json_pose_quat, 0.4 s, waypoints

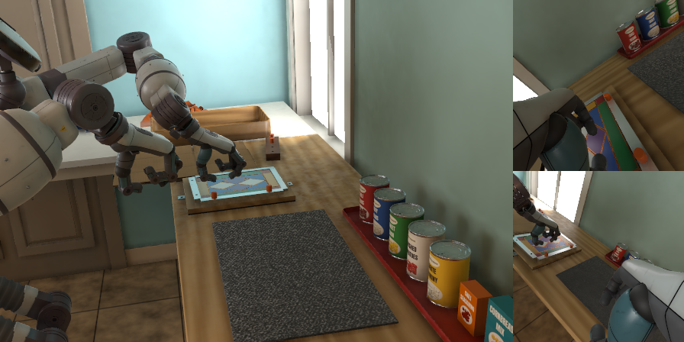R 479 -442 221, -4 17 -98, 96 28 1, 18, tips 24 31 134, 25 86 135, 9 54 92. L 699 -40 60, 6 0 -100, -100 7 -6, 19, tips 24 -30 133, 25 -86 135, 8 -54 92. Camera 448 -1509 641, 22 91 -35, 97 -26 -6
{"right": {"position": [0.479, -0.442, 0.221], "rotation": [0.067, -0.599, -0.796, -0.057], "gripper": 0.018, "thumb": [0.024, 0.031, 0.134], "index": [0.025, 0.086, 0.135], "middle": [0.009, 0.054, 0.092]}, "left": {"position": [0.699, -0.040, 0.060], "rotation": [0.021, -0.681, 0.732, -0.018], "gripper": 0.019, "thumb": [0.024, -0.030, 0.133], "index": [0.025, -0.086, 0.135], "middle": [0.008, -0.054, 0.092]}}

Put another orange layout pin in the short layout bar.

{"right": {"position": [0.479, -0.441, 0.221], "rotation": [0.067, -0.599, -0.796, -0.056], "gripper": 0.019, "middle": [0.009, 0.054, 0.093]}, "left": {"position": [0.786, 0.086, 0.060], "rotation": [0.013, -0.681, 0.732, -0.015], "thumb": [0.024, -0.031, 0.134], "middle": [0.008, -0.054, 0.093]}}
